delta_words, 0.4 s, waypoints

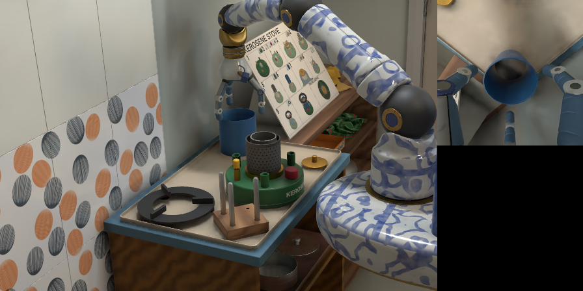R 12 684 1883, 0 100 0, -97 0 24, 119, tips 0 -67 147, 59 34 146, -59 34 146. Base. Camera 1610, -2 39 92, 100 6 0

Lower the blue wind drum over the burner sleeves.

R left 1 down 19 near 1 tipaway 1 close 14t500504500i492495500m508496500 B500500500
